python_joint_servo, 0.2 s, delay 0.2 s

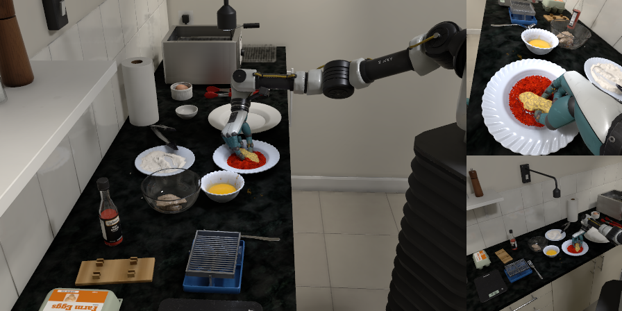R joints 34 52 44 84 -89 -50, 422 -542 24, -17 38 -91, 91 40 0, 14, tips 15 27 124, 15 67 125, 6 44 66, -10 41 59, -22 41 54. Torso joints 428. Base. Camera 1047 695 818, -37 -78 -50, -90 44 -3
arm.servo_j([0.595, 0.905, 0.767, 1.466, -1.550, -0.874])
arm.gripper.move(0.014)
arm.move_thumb(0.015, 0.027, 0.124)
arm.move_index(0.015, 0.067, 0.125)
arm.move_middle(0.006, 0.044, 0.066)
arm.move_ring(-0.010, 0.041, 0.059)
arm.move_little(-0.022, 0.041, 0.054)
torso.move(0.428)
base.move(0.000, 0.000, 0.000)

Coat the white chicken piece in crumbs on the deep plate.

arm.servo_j([0.447, 1.001, 1.031, 1.591, -1.487, -0.730])
arm.gripper.move(0.000)
arm.move_thumb(0.015, 0.031, 0.123)
arm.move_index(0.015, 0.064, 0.124)
arm.move_middle(0.006, 0.044, 0.067)
arm.move_little(-0.022, 0.040, 0.055)
